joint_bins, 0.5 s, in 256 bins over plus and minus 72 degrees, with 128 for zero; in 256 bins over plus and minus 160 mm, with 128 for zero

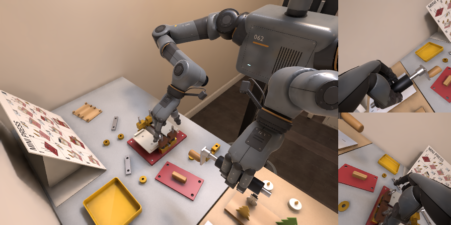R joints 39 69 -54 135 33 -81 81, 513 -164 114, 1 -1 -100, 99 -11 1, 71, tips 17 -13 122, 29 105 124, 6 44 75, -13 40 67. L joints 75 71 -57 105 -110 76 -127, 575 136 246, 0 -1 -100, -100 0 0, 24, tips 17 -25 124, 25 -65 125, 6 -65 125, -14 -65 121. Torso joints 667. Base. Camera 848 213 666, -50 -53 -68, -71 71 -3

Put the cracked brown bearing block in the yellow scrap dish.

123 126 124 125 120 132 129 190 128 128 128 128 128 128 128 128 128 128 128 128 128 128 128 128 128 128 128 23 128 128 128 128 128 128 128 128 128 128 128 128 128 128 128 128
